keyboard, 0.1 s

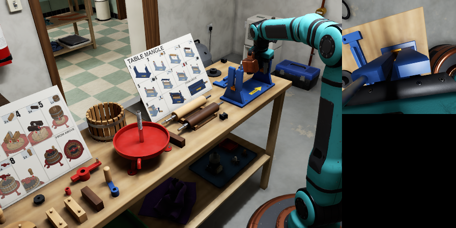R 430 680 1411, 16 98 15, 70 0 -71, 36. Base. Camera 765, -2 55 84, 100 4 0

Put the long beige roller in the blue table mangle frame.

> a2 r9 s2
